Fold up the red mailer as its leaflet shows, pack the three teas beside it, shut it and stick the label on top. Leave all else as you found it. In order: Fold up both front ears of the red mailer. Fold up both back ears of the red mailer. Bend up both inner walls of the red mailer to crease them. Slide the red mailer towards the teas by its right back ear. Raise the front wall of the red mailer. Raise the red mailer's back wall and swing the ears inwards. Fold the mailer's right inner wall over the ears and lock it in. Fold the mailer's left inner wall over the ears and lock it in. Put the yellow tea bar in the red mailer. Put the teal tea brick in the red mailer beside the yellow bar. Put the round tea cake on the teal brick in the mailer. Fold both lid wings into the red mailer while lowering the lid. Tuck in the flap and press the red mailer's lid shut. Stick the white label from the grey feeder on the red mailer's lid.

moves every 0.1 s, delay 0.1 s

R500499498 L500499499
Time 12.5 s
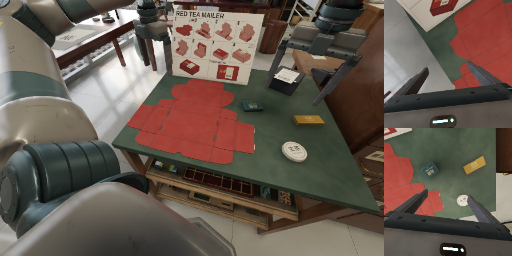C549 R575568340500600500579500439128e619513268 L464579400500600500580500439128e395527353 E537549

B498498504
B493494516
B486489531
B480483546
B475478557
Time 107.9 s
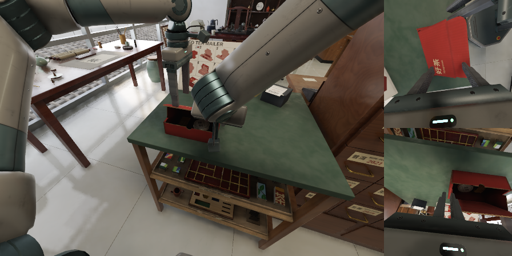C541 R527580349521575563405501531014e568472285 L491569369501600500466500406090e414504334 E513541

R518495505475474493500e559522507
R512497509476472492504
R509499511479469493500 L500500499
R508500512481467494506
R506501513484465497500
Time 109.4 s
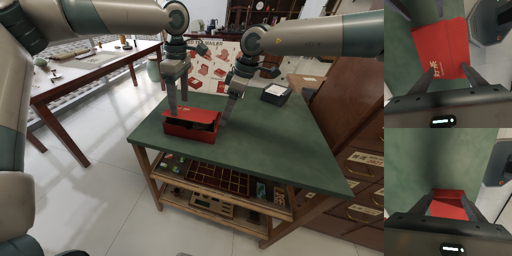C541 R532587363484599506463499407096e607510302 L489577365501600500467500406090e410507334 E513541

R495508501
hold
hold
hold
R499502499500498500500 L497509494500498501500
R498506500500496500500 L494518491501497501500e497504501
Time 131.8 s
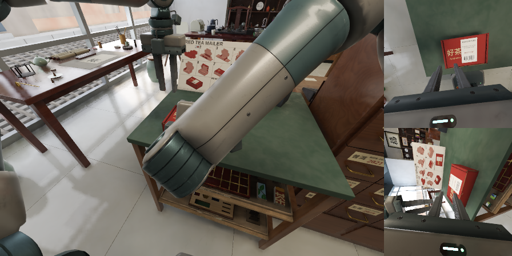C541 R501568338507542591487590459030e560492304 L479562373500600500595500470038e410492324 E513541

done
